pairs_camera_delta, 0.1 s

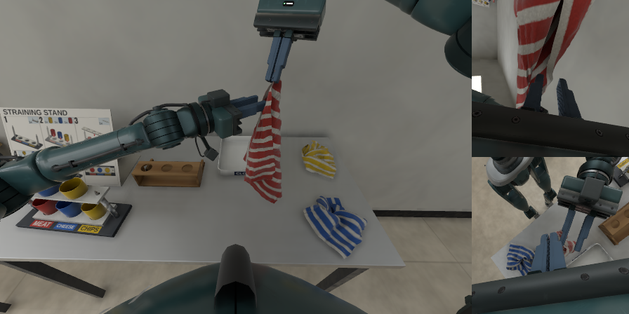R 72 -158 343, -23 94 27, -88 -32 36, 2. L 48 -123 407, 86 -35 37, -51 -59 63, 22. Base. Head 0 43. Camera 578, 0 -73 -68

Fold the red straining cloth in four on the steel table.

R: grip=+2 | L: position x=+11 y=-4 z=+4
